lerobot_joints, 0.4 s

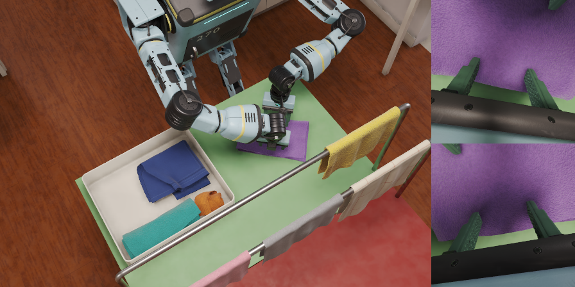R joints 107 12 -112 78 102 -63 -75, 479 -17 807, -17 13 -98, 67 74 -2, 70. L joints 88 29 -95 115 54 -75 47, 403 53 804, 17 -15 -97, -67 -74 0, 69. Torso joints 444. Base. Camera 1149 -576 2372, -44 22 -87, 51 86 -4
{"right_j1.pos": 106.7, "right_j2.pos": 11.8, "right_j3.pos": -112.2, "right_j4.pos": 78.4, "right_j5.pos": 102.3, "right_j6.pos": -63.3, "right_j7.pos": -75.3, "right_grip.pos": 63, "left_j1.pos": 87.9, "left_j2.pos": 29.1, "left_j3.pos": -94.8, "left_j4.pos": 114.6, "left_j5.pos": 53.8, "left_j6.pos": -75.1, "left_j7.pos": 47.1, "left_grip.pos": 63, "t1.pos": 443.6, "forward.pos": 0.0, "left.pos": 0.0, "turn_left.pos": 0.0}

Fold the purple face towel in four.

{"right_j1.pos": 105.8, "right_j2.pos": 11.4, "right_j3.pos": -112.3, "right_j4.pos": 77.8, "right_j5.pos": 101.8, "right_j6.pos": -62.9, "right_j7.pos": -75.4, "right_grip.pos": 63, "left_j1.pos": 87.6, "left_j2.pos": 28.9, "left_j3.pos": -94.9, "left_j4.pos": 114.0, "left_j5.pos": 53.6, "left_j6.pos": -74.8, "left_j7.pos": 47.0, "left_grip.pos": 63, "t1.pos": 443.6, "forward.pos": 0.0, "left.pos": -0.2, "turn_left.pos": 0.0}
